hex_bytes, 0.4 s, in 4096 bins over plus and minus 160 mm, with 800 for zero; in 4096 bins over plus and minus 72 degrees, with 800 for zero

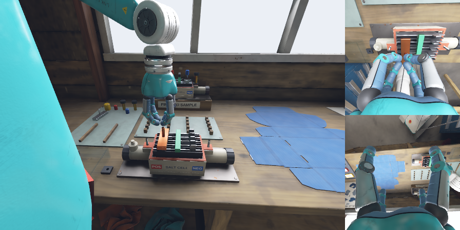R 254 -152 140, 0 100 0, -61 0 79, 126, tips 0 -73 123, 72 0 123, 0 72 123, -72 0 123. L -32 187 321, -1 100 0, 75 1 66, 10, tips 0 12 121, 11 0 121, 0 -11 121, -11 0 120. Base. Head 53 28. Camera 328, 0 47 88, 100 0 0

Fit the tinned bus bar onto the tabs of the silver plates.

800800800800800800000800800800800800800800800800800800800C9F75E8368047F8841D338008328048408008108007BE8107B8800811800800800800800
